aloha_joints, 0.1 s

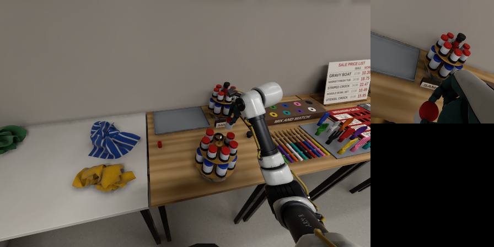R joints 33 33 107 29 -96 31, 548 -377 211, 7 19 -98, 94 -34 0, 17, tips 14 24 124, 15 67 125, 6 45 63, -10 43 56, -22 41 51. Torso joints 316. Base. Head -16 38. Camera 103 -29 644, 72 -22 -66, -28 -96 1
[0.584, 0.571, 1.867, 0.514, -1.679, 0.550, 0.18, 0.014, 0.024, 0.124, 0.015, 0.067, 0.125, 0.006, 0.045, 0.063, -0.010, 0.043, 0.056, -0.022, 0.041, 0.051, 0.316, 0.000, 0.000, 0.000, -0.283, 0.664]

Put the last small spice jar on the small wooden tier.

[0.551, 0.501, 2.010, 0.502, -1.773, 0.542, 0.02, 0.015, 0.036, 0.122, 0.016, 0.055, 0.122, 0.006, 0.045, 0.063, -0.010, 0.043, 0.056, -0.021, 0.041, 0.051, 0.316, 0.000, 0.000, 0.000, -0.286, 0.665]
